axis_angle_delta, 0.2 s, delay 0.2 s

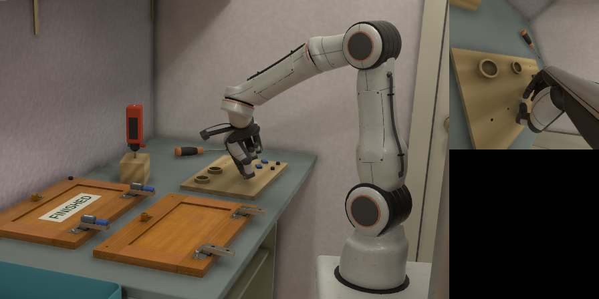R 383 -397 825, -33 -12 -94, 34 -94 0, 3, tips 24 49 155, 26 85 157, 9 62 105, -14 57 94, -31 55 84. Camera 274 1383 1391, 10 -96 -26, -99 -11 3

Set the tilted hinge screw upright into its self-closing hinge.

position: 0.3 0.1 -0.6; rotation: -0.23 -0.44 0.87 0.1; gripper: 0.3; thumb: 0.0 0.0 0.0; index: 0.0 0.0 0.0; middle: 0.0 0.0 0.0; ring: 0.0 0.0 0.0; little: 0.0 0.0 -0.1
